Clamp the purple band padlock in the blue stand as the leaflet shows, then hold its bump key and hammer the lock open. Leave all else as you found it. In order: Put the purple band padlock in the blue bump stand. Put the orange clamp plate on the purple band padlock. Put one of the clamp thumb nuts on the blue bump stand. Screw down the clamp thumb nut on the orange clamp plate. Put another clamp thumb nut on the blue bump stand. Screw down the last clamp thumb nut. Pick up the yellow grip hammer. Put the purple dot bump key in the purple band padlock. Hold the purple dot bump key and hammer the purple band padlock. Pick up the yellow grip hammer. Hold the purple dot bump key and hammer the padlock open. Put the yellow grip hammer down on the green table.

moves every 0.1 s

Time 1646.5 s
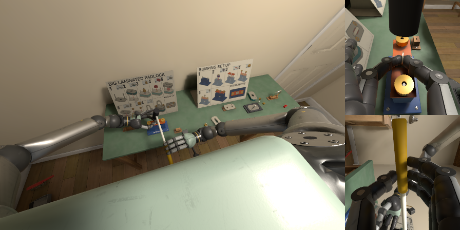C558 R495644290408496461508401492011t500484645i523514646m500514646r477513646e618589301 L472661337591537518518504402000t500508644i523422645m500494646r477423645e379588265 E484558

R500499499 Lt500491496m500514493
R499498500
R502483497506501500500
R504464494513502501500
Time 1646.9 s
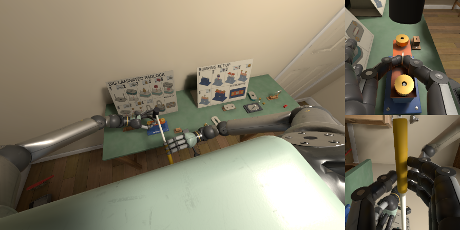C558 R496639289408498462508401486011t500484645i523514646m500514646r477513646e620587300 L472661337591537518518504402000t500508644i523422645m500494646r477423645e379588264 E484558

R489453490516503504500e512478501
R468454488515503505500
R470474492
R489504497499499500500
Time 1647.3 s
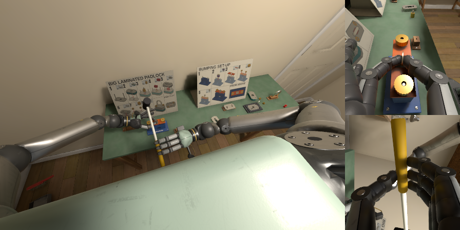C558 R487625286407500464511405470011t500484645i523514646m500514646r477513646e622582302 L472661337591537518518504402000t500508644i523422645m500494646r477423645e379588265 E484558

R512542505487497496500
R526572512477496492500 Lt500490495m500515492
R532587516473495491500 Lt500491496m500514493
R530559512481496494500
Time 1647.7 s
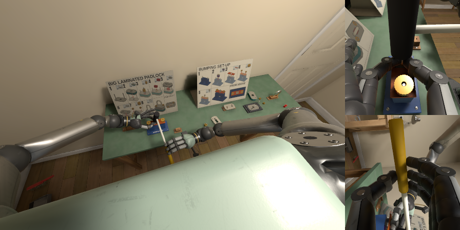C558 R498655292409497459502400503012t500484645i523511645m500514646r477516647e615592302 L472661337591537518518504402000t500508644i523422645m500494646r477423645e378588265 E484558

R523488503504501501500
R519431495522504506500i500495498r500483493e540446490
R512422492524505507500i500491497r500487494e538444487 Lt500490495m500515492
R487476493507502502500i500487495r500491496 Lt500491496m500514493
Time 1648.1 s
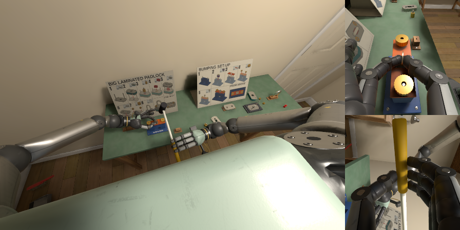C558 R504634291407500463508402480011t500484645i523514646m500514646r477513646e626577298 L472661338591537518518504402000t500508644i523422645m500493646r477423645e378588265 E484558

R467529496491498497500
R473531499490498497500 Lt500491496m500516492
R490511499 Lt500489495m500520490
R500501497500500500500 Lt500490495m500516492
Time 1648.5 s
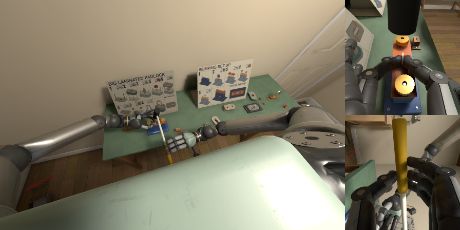C558 R496643290408499461505401491011t500484645i523514646m500514646r477513646e619587301 L473661337591537518518504402000t500508644i523422645m500494646r477423645e379588264 E484558

Lt500488494m500518490
Lt500490495i500501500m500516492
R500499500501500500500 Lt500491496m500514493
R499499500
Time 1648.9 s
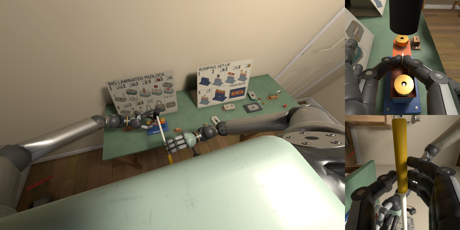C558 R495643290408499461505401491011t500484645i523514646m500514646r477513646e619587301 L472661337591537518518504402000t500508644i523424646m500494646r477423645e379588265 E484558

L500499499500503500500i500499500
L500499500501507500500
L500499500500507500500
L500499500500504500500
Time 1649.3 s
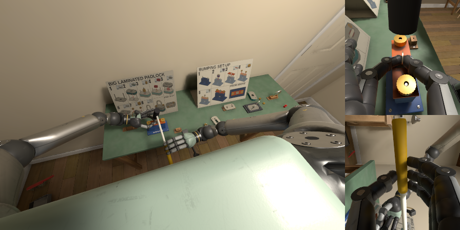C558 R495643290408499461505401491011t500484645i523514646m500514646r477513646e619587301 L472661337592537511510504401000t500508644i523422645m500494646r477423645e381587268 E484558

hold
hold
L501500496500487500500
L501500494500475500500e482513459
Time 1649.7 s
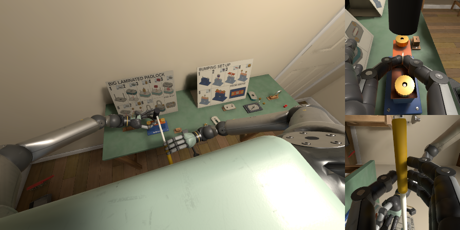C558 R495643290408499461505401491011t500484645i523514646m500514646r477513646e619587301 L472661337590537522522504403000t500508644i523422645m500494646r477423645e379588265 E484558

L499499494500481500500t500489495m500516492e488508471
L499499497500493500500t500486493m500520489e497504490
Lt500485492m500524486
Lt500484491m500527484
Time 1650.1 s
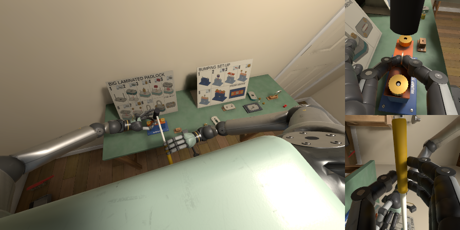C558 R495644290408499461505401491011t500484645i523514646m500514646r477513646e619587301 L472661337587537532533504406000t500507644i523422645m500493646r477423645e376591257 E484558

Lt500489495i500502501m500520490r500502501
L500500498t500493496m500514493
Li500501500r500501500
Lr500499500
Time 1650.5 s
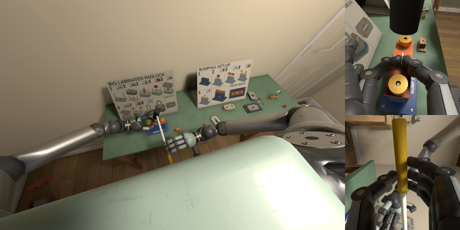C558 R495644290408499461505401491011t500484645i523514646m500514646r477513646e619587302 L472661337587537532533504406000t500508644i523424646m500493646r477424646e376591257 E484558

L500501499
hold
Lt500490495i500498499m500518491
Lt500486494m500522488r500499499
Lt500484492m500525485
L499502498t500482491m500528483
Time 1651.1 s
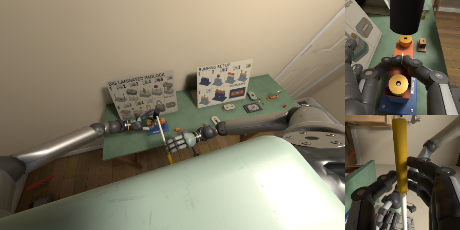C558 R495644290408499461505401491011t500484645i523514646m500514646r477513646e619587302 L472661337587537532533504406000t500507644i523422645m500493646r477422645e376591257 E484558

Lt500481489m500531480
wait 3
L499503499
hold
hold
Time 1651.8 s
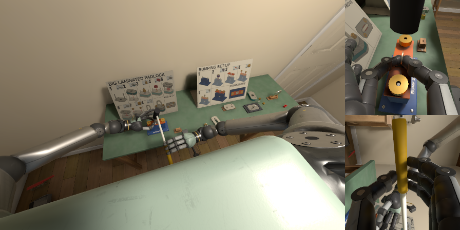C558 R495644290408499461505401491011t500484645i523514646m500514646r477513646e619587302 L472662337587537532533504406000t500507643i523422645m500494646r477422645e376591258 E484558

L499502498
L499501498
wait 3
L499500498
L499499498
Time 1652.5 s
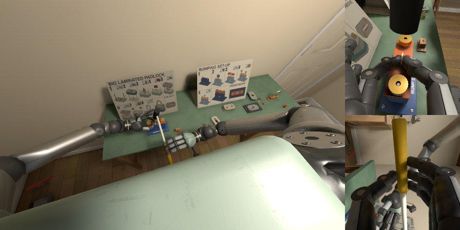C558 R495644290408499461505401491011t500484645i523514646m500514646r477513646e619587302 L472661337587537532533504406000t500507643i523422645m500493646r477422645e376591257 E484558

hold
hold
L499498499
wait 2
L500497499
Lt500484491m500528482r500501501
Lt500482490m500531480
hold
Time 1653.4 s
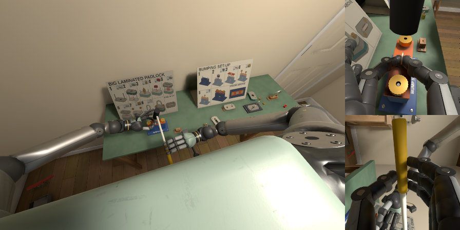C558 R495644290408499461505401491011t500484645i523514646m500514646r477513646e619587301 L472661337587538532533504406000t500507643i523422645m500494646r477422645e376591257 E484558

hold
L499497498
L499496498
hold
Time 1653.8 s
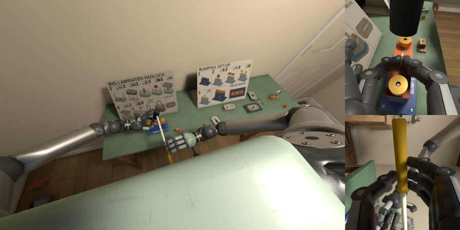C558 R495644290408499461505401491011t500484645i523514646m500514646r477513646e619587301 L472661337587537532533504406000t500507644i523422645m500494646r477423646e376590257 E484558

hold
hold
L500499499
L500500499
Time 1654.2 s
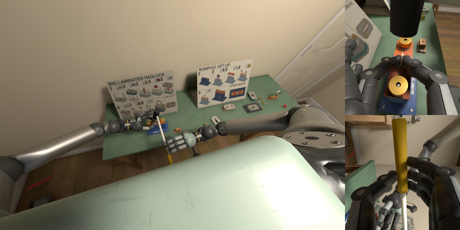C558 R495644290408499461505401491011t500484645i523514646m500514646r477513646e619587301 L472661337587537532533504406000t500507643i523422645m500494646r477423646e376590257 E484558

hold
Lt500484491m500528482
Lt500490495i500502501m500520489r500501500
Lt500494497m500515493
Li500501500
Lt500493497i500499500r500499500
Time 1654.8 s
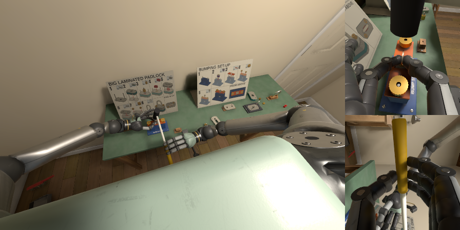C558 R495644290408499461505401491011t500484645i523514646m500514646r477513646e619587301 L472661337587537532533504406000t500508644i523423645m500493646r477423646e376590257 E484558

L500500498t500492497
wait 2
L500501498t500491496m500516492r500500499
Lt500489495m500520489
Lt500487494m500523487
Lt500485492m500526484r500499500
L500501499t500483491m500529482
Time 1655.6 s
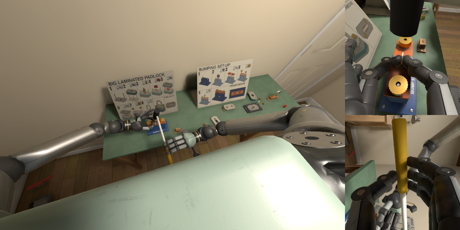C558 R495644290408499461505401491011t500484645i523514646m500514646r477513646e619587302 L472661337587537532533504406000t500507644i523422645m500494646r477423645e376591257 E484558

Lt500481489m500531479
hold
L500502498
Lt500482490
hold
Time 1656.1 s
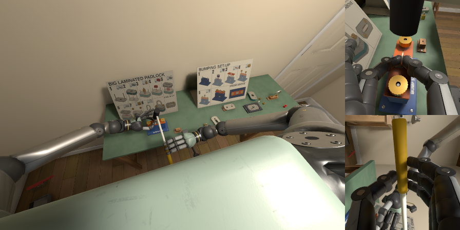C558 R495644290408499461505401491011t500484645i523514646m500514646r477513646e619587302 L472661337587537533533504406000t500507643i523422645m500494646r477422645e376591257 E484558

hold
L500502499
hold
L500502498
hold
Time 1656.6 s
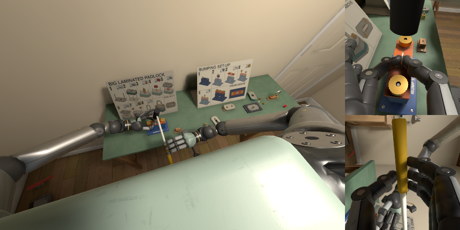C558 R495644290408499461505401491011t500484645i523514646m500514646r477513646e619587302 L472661337587537532533504406000t500507643i523422645m500494646r477422645e376591257 E484558

hold
L500502499
hold
L499502498
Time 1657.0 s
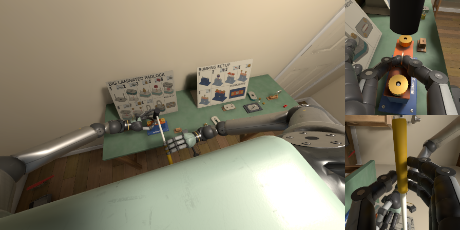C558 R495644290408499461505401491011t500484645i523514646m500514646r477513646e619587302 L472661337587537532533504406000t500507644i523422645m500494646r477422645e376591257 E484558

hold
hold
L500502499
L500503499
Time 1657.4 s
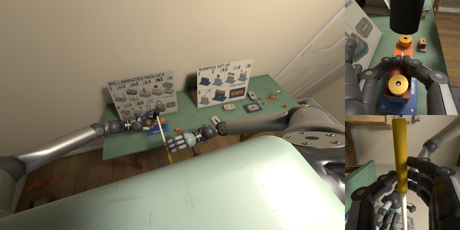C558 R495644290408499461505401491011t500484645i523514646m500514646r477513646e619587302 L472662337587537532533504406000t500507644i523422645m500494646r477422645e376591257 E484558

hold
hold
L499501498
L499500498
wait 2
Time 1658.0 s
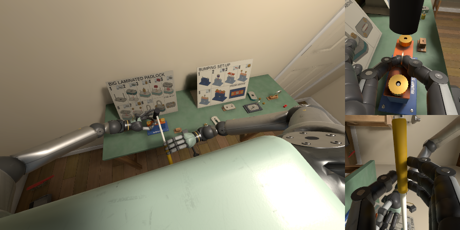C558 R495644290408499461505401491011t500484645i523514646m500514646r477513646e619587302 L472661337587537532533504406000t500507644i523422645m500494646r477422645e376591257 E484558

L500500499
L500499499
hold
Lt500484491m500528482
Lt500490495i500501500m500520489r500502501
Lt500494498m500515493
Lt500493497r500501500
L500498498
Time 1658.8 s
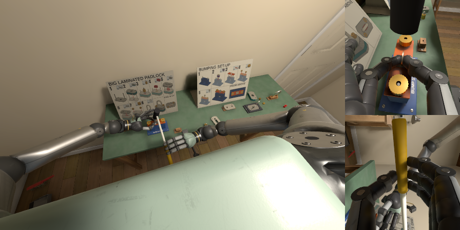C558 R495644290408499461505401491011t500484645i523514646m500514646r477513646e619587301 L472661337587537532533504406000t500508644i523424646m500493646r477424646e376591257 E484558

Li500499500r500499499
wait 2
L500498499
Lt500490495m500519490r500499500
Rt500522490m500488496r500491497 Lt500488494m500522488
Lt500486493m500525485
